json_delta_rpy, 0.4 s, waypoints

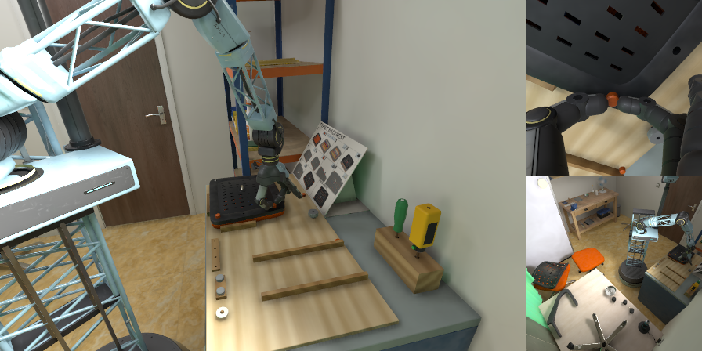R 262 654 63, 1 4 -100, 16 99 4, 10, tips 0 -20 158, 30 106 171, 0 14 160, -30 109 170. Base. Camera 798 -8 588, -60 68 -43, 77 64 -5

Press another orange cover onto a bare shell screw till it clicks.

{"arm": {"position": {"x": -0.6, "y": -0.1, "z": -6.6}, "grip": 0.00, "thumb": {"thumb_x": 0.0, "thumb_y": 2.8, "thumb_z": -1.6}, "index": {"index_x": 0.0, "index_y": -0.1, "index_z": 0.1}, "middle": {"middle_x": 0.0, "middle_y": -4.9, "middle_z": -2.4}, "ring": {"ring_x": 0.0, "ring_y": 2.3, "ring_z": -2.4}}, "base": {"forward": 0.0, "left": 0.1, "turn_left": 0.0}}
